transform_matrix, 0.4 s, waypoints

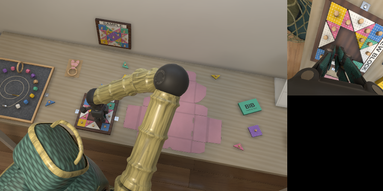R 456 158 845, 0 0 -100, 91 42 0, 11. Base. Camera 22 -312 2251, 42 22 -88, 51 -86 3
matrix: -0.425 0.905 0.003 0.456 0.905 0.425 -0.001 0.158 -0.002 0.003 -1.000 0.845; gripper: 0.011
base: 0.000 0.000 0.000

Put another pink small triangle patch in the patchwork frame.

matrix: -0.425 0.905 0.003 0.456 0.905 0.425 0.000 0.155 -0.002 0.003 -1.000 0.834; gripper: 0.006
